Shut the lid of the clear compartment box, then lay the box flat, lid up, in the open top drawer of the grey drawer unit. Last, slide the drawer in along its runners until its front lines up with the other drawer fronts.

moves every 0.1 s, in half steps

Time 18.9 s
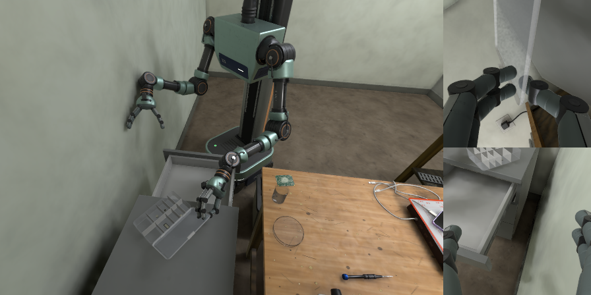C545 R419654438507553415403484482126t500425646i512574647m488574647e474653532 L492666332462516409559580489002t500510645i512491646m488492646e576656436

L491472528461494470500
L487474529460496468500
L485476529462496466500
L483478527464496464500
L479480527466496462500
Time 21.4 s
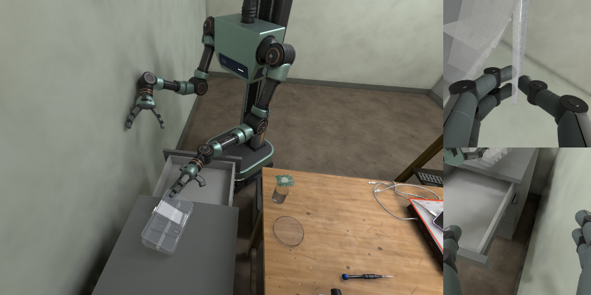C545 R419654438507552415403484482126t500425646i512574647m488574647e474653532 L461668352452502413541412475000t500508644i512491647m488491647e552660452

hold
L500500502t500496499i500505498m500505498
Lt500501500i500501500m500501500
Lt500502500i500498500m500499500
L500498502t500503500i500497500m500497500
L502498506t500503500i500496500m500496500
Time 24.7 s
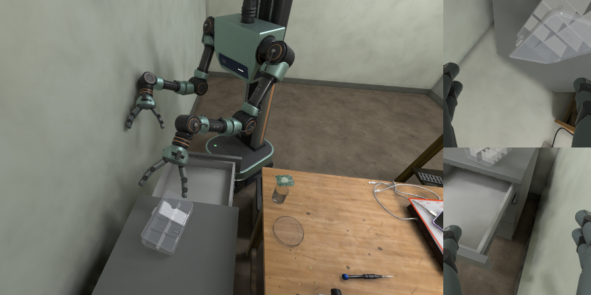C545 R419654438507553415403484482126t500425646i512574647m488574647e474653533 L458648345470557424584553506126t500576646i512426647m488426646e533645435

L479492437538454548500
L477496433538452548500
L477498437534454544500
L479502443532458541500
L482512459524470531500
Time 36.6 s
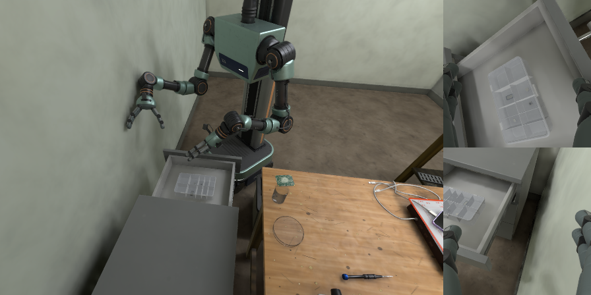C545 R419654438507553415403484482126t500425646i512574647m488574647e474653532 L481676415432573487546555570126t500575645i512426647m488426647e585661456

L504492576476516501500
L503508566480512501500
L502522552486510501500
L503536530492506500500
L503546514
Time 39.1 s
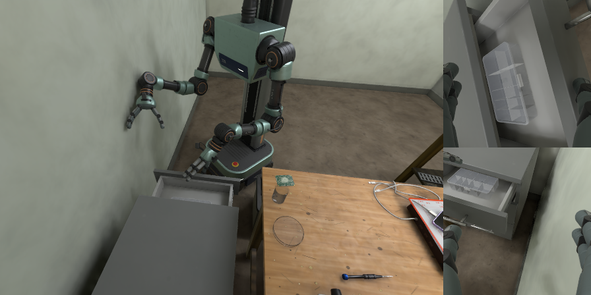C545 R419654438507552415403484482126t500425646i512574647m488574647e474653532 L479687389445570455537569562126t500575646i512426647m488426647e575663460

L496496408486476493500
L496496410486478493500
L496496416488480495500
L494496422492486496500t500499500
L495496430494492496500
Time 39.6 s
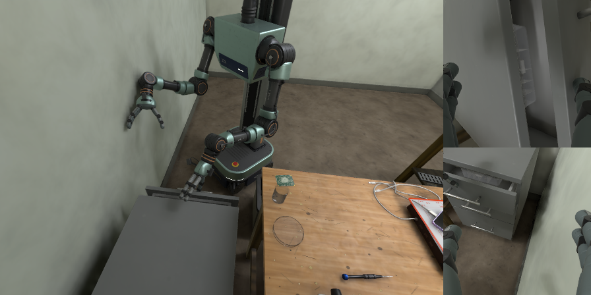C545 R419654438507552415403484482126t500425646i512574647m488574647e474653532 L478686362460567438528574562126t500575646i512426647m488426647e564660447

L495496438
L496498448
L496498460
L497498470
L497498474
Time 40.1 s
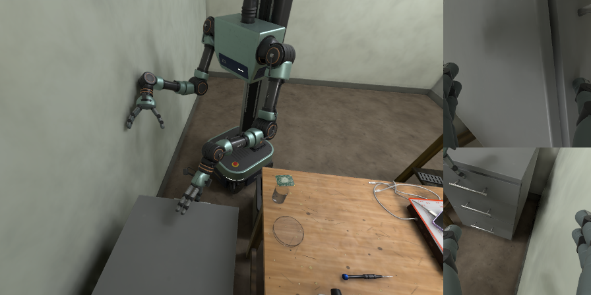C545 R419654438507553415403484482126t500425646i512574647m488574647e474653532 L476686350461567437528574561126t500575646i512426647m488426647e561656438

L497498478
L497496484
L499496488
hold
Lt500494503
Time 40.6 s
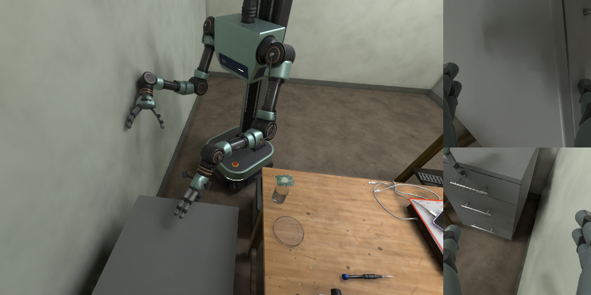C545 R419654438507552415403484482126t500425646i512574647m488574647e474653533 L476686347461568438528573562126t500580643i512426647m488426647e559655435

Lt500493503
Lt500491504
hold
L502496506t500490504
L505490520t500489504
L506482540
L507472558t500493502
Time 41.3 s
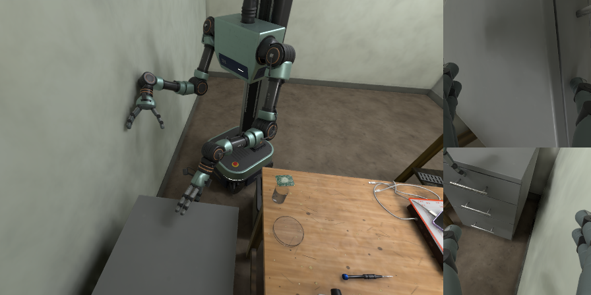C545 R419654437507553415403484482126t500425646i512574647m488574647e474653532 L477684351461567437528574561126t500570647i512426647m488426647e561656438

L509464568t500502499
L509458564t500506498
L506464550
L504474534
L503484518
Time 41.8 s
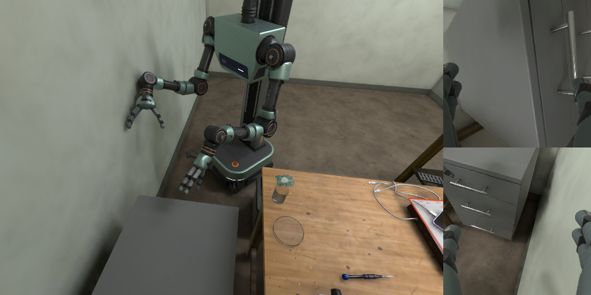C545 R419654438507552415403484482126t500425646i512574647m488574647e474653533 L478675366461567437528574561126t500574646i512426647m488426647e563660447

hold
hold
hold
L500498502
hold
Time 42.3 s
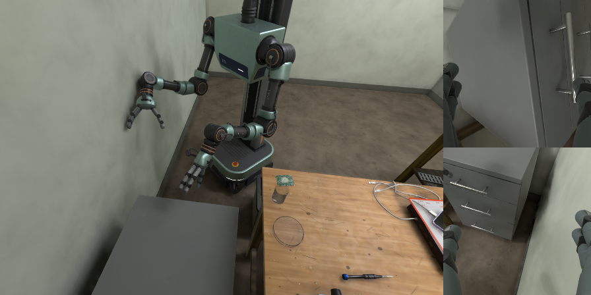C545 R419654438507553415403484482126t500425646i512574647m488574647e474653532 L478675366461567437528574561126t500575646i512426647m488426647e563660447

hold
hold
hold
hold
hold
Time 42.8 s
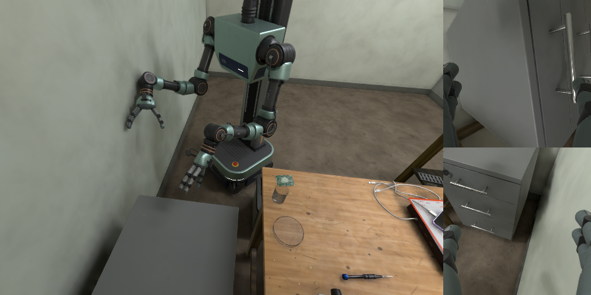C545 R419654438507553415403484482126t500425646i512574647m488574647e474653532 L478675366461567437528574561126t500575646i512426647m488426647e563660447

done
